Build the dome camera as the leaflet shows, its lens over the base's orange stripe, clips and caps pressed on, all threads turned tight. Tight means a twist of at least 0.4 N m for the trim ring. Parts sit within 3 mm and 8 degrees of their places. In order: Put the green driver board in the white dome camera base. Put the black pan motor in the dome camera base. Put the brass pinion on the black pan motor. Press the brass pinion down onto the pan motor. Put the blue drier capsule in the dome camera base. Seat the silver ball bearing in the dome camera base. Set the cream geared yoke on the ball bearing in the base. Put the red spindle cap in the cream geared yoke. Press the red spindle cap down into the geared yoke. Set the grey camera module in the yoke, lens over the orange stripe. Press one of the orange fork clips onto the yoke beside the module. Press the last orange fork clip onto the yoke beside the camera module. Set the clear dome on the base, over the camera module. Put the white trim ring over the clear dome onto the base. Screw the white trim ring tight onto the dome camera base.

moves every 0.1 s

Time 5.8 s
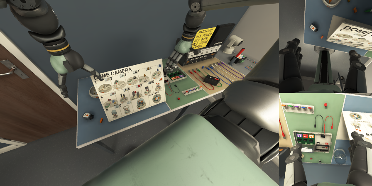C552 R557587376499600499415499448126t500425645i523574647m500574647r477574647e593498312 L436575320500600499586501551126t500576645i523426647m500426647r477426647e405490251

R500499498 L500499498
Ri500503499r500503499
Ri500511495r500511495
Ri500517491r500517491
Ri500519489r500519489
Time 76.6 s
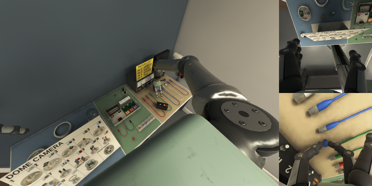C552 R535685407500600500534500406010t500485645i523600631m500513646r477601631e559571349 L390576262500600499586501551126t500576645i523426647m500426647r477426647e376501189

Rt500509497i500494505m500487495r500493506
Ri500494505r500494505
Ri500493505r500493504
R500496498
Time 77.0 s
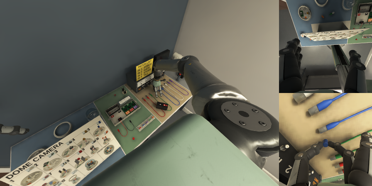C552 R535685407500600500534500406010t500486645i523592638m500513646r477590639e559572349 L390576262500600499586501551126t500576645i523426647m500426647r477426647e376501189

R496482495i500493504
R491468490i500493504
R481463480i500493504e516472501
R471464472i500493504
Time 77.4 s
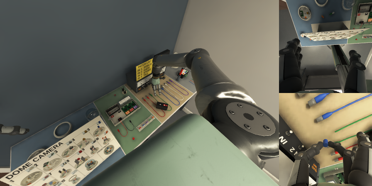C552 R529672401500600500534500406010t500486645i523584642m500513646r477584643e566563349 L390576262500600499586501551126t500576645i523426647m500426647r477426647e376501189

R465467469
R465469468
R464469468
R465469468
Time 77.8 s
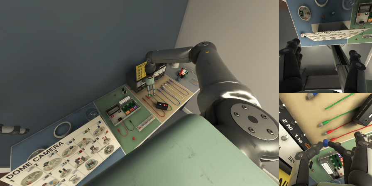C552 R514658388500600501534501406010t500486645i523581644m500513646r477584643e569556349 L390576262500600499586501551126t500576645i523426647m500426647r477426647e376501189

R465468468
R466469469e487482504
R470473472e485479504
R475478477e486484503
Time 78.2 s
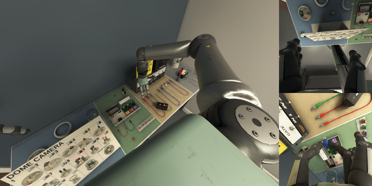C552 R500647375500600501534501406010t500486645i523580644m500513646r477584643e565549350 L390577262500600499586501551126t500576645i523426647m500426647r477426647e376501189

R487488487
hold
hold
R501500499499500501500
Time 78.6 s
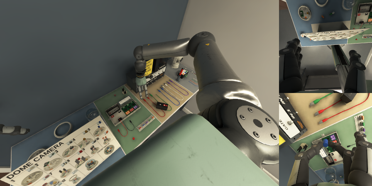C552 R498645373500600500534500406010t500486645i523580644m500513646r477584643e563547350 L390576262500600499586501551126t500576645i523426647m500426647r477426647e376501189

hold
hold
hold
B501503506
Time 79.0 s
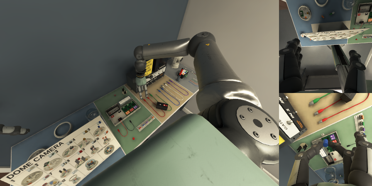C552 R498645373500600499534500406010t500486645i523580644m500513646r477584643e563547350 L390576262500600499586501551126t500576645i523426647m500426647r477426647e376501189

B502509517
B503516529
B504522540
R496498497501500499500 B505528551
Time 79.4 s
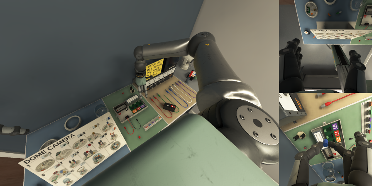C552 R497645373500600499534500406010t500486645i523580644m500513646r477584643e565547349 L390576261499600499586501551126t500576645i523426647m500426647r477426647e375501191

B505533560
B506536566
B506539571
B506541575
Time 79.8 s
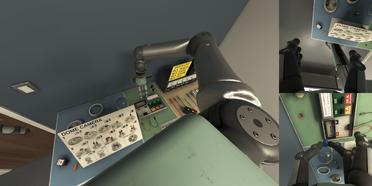C552 R498645373500600500534500406010t500486645i523580644m500513646r477584643e569547348 L390576261500600499586501551126t500576645i523426647m500426647r477426647e377501193

B505542577
B506541576
B506539572
B505536567
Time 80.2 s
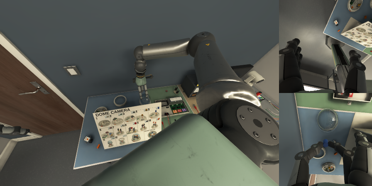C552 R498645373501600500534500406010t500486645i523580644m500513646r477584643e569547349 L391577261500600499586500551126t500576645i523426647m500426647r477426647e378501193

B505533561
B505528553
B504523544
B503518533
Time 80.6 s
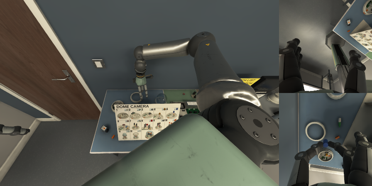C552 R499644373501600500534500406010t500486645i523580644m500513646r477584643e564547350 L391577262500600499586500551126t500576645i523426647m500426647r477426647e377501189

B502511521
B501505509
hold
hold
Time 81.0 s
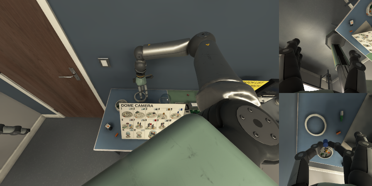C552 R498645374500600500534500406010t500486645i523580644m500513646r477584643e563547350 L391576262500600499586501551126t500576645i523426647m500426647r477426647e376501189

hold
hold
hold
hold
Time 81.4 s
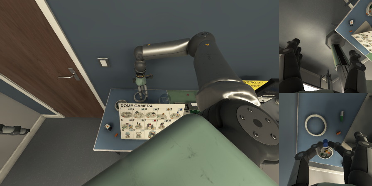C552 R498645373500600500534500406010t500486645i523580644m500513646r477584643e563547350 L390577262500600499586501551126t500576645i523426647m500426647r477426647e376501189

hold
hold
hold
R487507499500491500500
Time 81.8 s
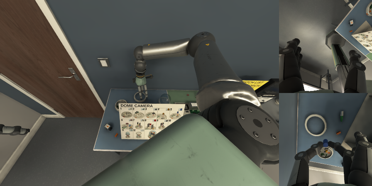C552 R497645374500600500535500406010t500486645i523580644m500513646r477584643e562547350 L390576262500600499586501551126t500576645i523426647m500426647r477426647e375501189

R471516498500481500500
R460522498500475499500
R454523498501471499500
R454524497501470499500
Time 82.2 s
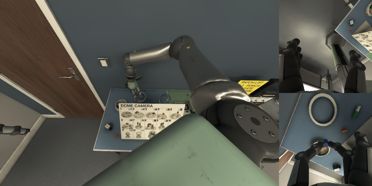C552 R479655373501600500569499428010t500486645i523580644m500513646r477584643e545551352 L390577262500600499586501551126t500576645i523426647m500426647r477426647e376501189

R455524497501470500500
R456524498501471500500
R458525498501471500500
R466525498501476500500
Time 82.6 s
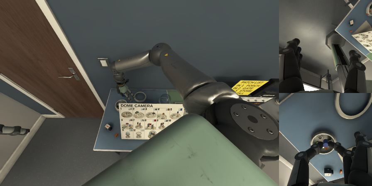C552 R460667372502600501593499464010t500486645i523580644m500513646r477584643e522557349 L391577262500600499586501551126t500576645i523426647m500426647r477426647e376501189

R478524498501484500500
R490514499501492501500
hold
hold
